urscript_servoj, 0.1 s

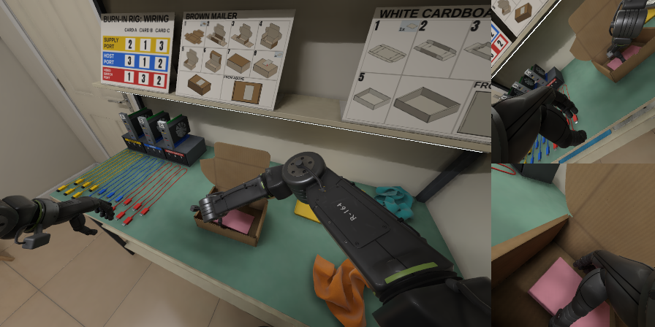R joints 84 1 -123 81 53 -74 125, 531 16 27, 0 0 -100, 89 -46 0, 81, tips 13 -12 102, 18 88 104, 4 92 104, -11 92 101, -23 88 86. L joints 67 95 -71 127 84 -49 9, 420 339 221, 0 0 -100, -91 42 0, 31, tips 12 -18 104, 18 -61 105, 4 -61 106, -11 -61 102, -23 -62 91. Torso joints 751. Base. Head -8 40. Camera 138 -10 630, 75 -11 -65, -14 -99 0
servoj([1.4708, 0.0133, -2.1420, 1.4101, 0.9223, -1.2946, 2.1786]) # right
rq_move(0) # right
set_thumb([0.013, -0.012, 0.102]) # right
set_index([0.018, 0.088, 0.104]) # right
set_middle([0.004, 0.092, 0.104]) # right
set_ring([-0.011, 0.092, 0.101]) # right
set_little([-0.023, 0.088, 0.086]) # right
servoj([1.1717, 1.6649, -1.2343, 2.2140, 1.4661, -0.8572, 0.1564]) # left
rq_move(158) # left
set_thumb([0.012, -0.018, 0.104]) # left
set_index([0.018, -0.061, 0.105]) # left
set_middle([0.004, -0.061, 0.106]) # left
set_ring([-0.011, -0.061, 0.102]) # left
set_little([-0.023, -0.062, 0.091]) # left
set_torso([0.751])
set_base([0.000, 0.000, 0.0000])
set_head([-0.1447, 0.7035])

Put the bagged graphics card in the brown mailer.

servoj([1.5880, 0.0469, -2.1032, 1.5206, 1.0026, -1.3483, 2.1656]) # right
set_thumb([0.013, -0.013, 0.102]) # right
set_index([0.018, 0.091, 0.104]) # right
set_middle([0.004, 0.092, 0.105]) # right
set_little([-0.023, 0.091, 0.083]) # right
servoj([1.1826, 1.6665, -1.2211, 2.2146, 1.4826, -0.8764, 0.1524]) # left
set_thumb([0.012, -0.017, 0.105]) # left
set_index([0.018, -0.060, 0.106]) # left
set_middle([0.004, -0.061, 0.105]) # left
set_ring([-0.011, -0.060, 0.102]) # left
set_torso([0.744])
set_base([0.000, 0.000, 0.0003])
